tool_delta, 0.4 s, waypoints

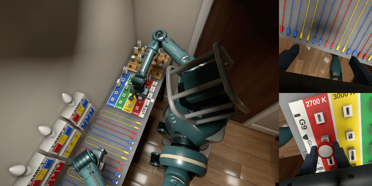R -33 973 500, 1 100 1, -93 0 37, 33. L -215 812 68, 0 100 0, 27 0 96, 110. Base. Camera 1045, -3 87 48, 100 4 0

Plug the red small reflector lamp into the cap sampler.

R500500520500500500467 L500500500 B500500500
